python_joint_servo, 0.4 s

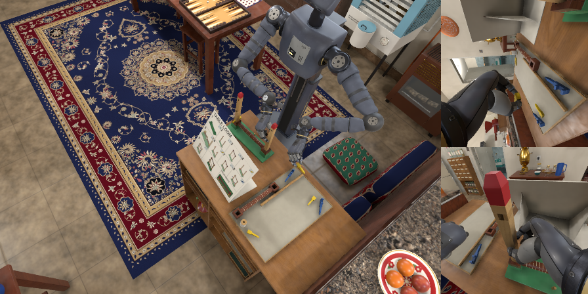R joints 47 4 -78 94 10 -58 104, 477 219 177, -1 67 -74, 100 2 0, 2, tips 16 34 123, 16 59 124, 6 44 71, -10 40 63, -21 39 57. L joints 46 73 -86 125 -4 -81 50, 445 418 152, 14 74 -66, -99 17 -2, 5, tips 15 -33 124, 16 -63 125, 7 -44 66, -10 -41 59, -22 -41 53. Torso joints 776. Base. Camera 1243 646 1499, -34 -36 -87, -77 63 4
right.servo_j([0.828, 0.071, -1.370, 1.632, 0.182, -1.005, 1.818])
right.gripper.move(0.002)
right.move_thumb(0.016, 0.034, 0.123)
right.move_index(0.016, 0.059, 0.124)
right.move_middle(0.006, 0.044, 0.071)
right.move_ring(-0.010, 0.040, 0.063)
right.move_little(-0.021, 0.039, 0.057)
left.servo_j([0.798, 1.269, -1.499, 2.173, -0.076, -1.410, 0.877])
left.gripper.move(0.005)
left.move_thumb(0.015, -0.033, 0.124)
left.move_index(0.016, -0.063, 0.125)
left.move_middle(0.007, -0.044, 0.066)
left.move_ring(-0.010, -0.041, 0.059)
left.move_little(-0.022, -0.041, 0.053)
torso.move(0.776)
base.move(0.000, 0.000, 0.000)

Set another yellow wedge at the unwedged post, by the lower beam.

right.servo_j([0.826, 0.071, -1.372, 1.629, 0.186, -1.003, 1.817])
right.gripper.move(0.000)
right.move_thumb(0.020, 0.071, 0.104)
right.move_index(0.023, 0.024, 0.104)
right.move_middle(0.006, 0.044, 0.067)
right.move_ring(-0.010, 0.040, 0.059)
right.move_little(-0.021, 0.039, 0.055)
left.servo_j([0.722, 1.316, -1.565, 2.289, -0.286, -1.255, 0.831])
left.gripper.move(0.000)
left.move_thumb(0.016, -0.038, 0.123)
left.move_index(0.016, -0.058, 0.124)
left.move_little(-0.021, -0.041, 0.054)
